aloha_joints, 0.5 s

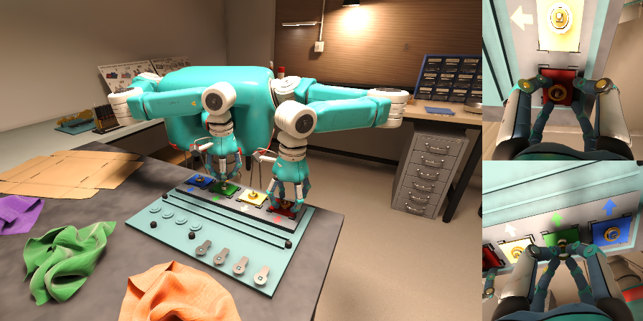R joints 101 2 -63 70 87 -98 -108, 393 128 874, 0 0 -100, -96 -27 1, 14, tips 0 -13 121, 15 0 122, 0 15 122, -15 0 122. L joints 71 74 -56 114 -87 92 -93, 438 308 845, 1 -1 -100, -85 -52 0, 45, tips 0 30 123, 29 0 123, 0 -29 123, -29 0 123. Torso joints 305. Base. Camera 952 323 1221, -86 -22 -46, -24 97 -3
[1.235, 1.294, -0.977, 1.989, -1.522, 1.609, -1.626, 0.36, 0.000, 0.030, 0.123, 0.029, 0.000, 0.123, 0.000, -0.029, 0.123, -0.029, 0.000, 0.123, 1.758, 0.040, -1.106, 1.229, 1.527, -1.719, -1.884, 0.11, 0.000, -0.013, 0.121, 0.015, 0.000, 0.122, 0.000, 0.015, 0.122, -0.015, 0.000, 0.122, 0.305, 0.000, 0.000, 0.000]

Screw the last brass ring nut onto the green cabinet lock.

[1.251, 1.258, -0.985, 1.965, -1.535, 1.620, -1.635, 0.36, 0.000, 0.030, 0.123, 0.029, 0.000, 0.122, 0.000, -0.029, 0.123, -0.030, 0.000, 0.123, 1.748, 0.061, -1.106, 1.255, 1.524, -1.719, -1.863, 0.00, 0.000, -0.002, 0.115, -0.005, 0.000, 0.111, 0.000, -0.005, 0.111, 0.005, 0.000, 0.110, 0.305, 0.000, 0.000, 0.005]
